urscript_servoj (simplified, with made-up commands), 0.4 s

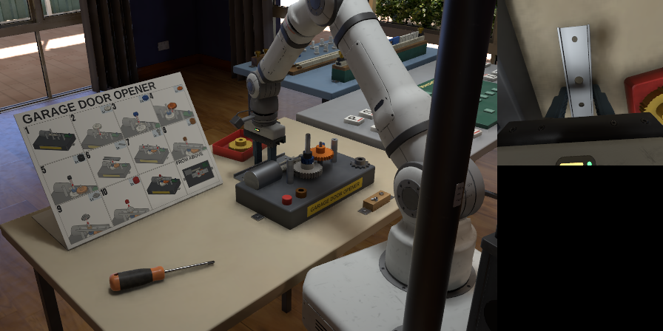R joints 0 42 94 0 43 76, 640 3 15, 1 0 -100, 97 25 0, 40. Torso joints 398. Base. Camera -491 636 645, 80 -41 -44, -47 -88 -3
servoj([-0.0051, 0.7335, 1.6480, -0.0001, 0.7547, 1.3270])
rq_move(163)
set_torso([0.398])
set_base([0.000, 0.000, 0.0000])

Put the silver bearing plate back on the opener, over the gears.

servoj([0.0079, 0.5960, 1.7159, 0.0001, 0.8227, 1.3141])
rq_move(186)
